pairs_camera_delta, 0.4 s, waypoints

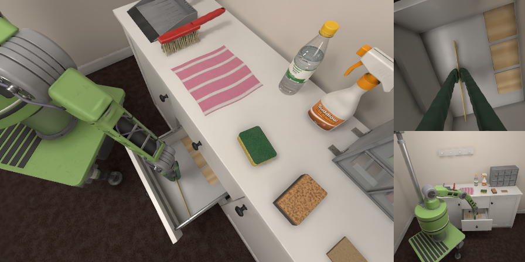R -112 227 889, 2 44 90, 91 -38 16, 3. Camera 1271, -1 -43 -90

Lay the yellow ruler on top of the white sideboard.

position x=-4 y=-11 z=-19 rotation rx=+0.5 ry=-1.0 rz=+0.4 grip=-3
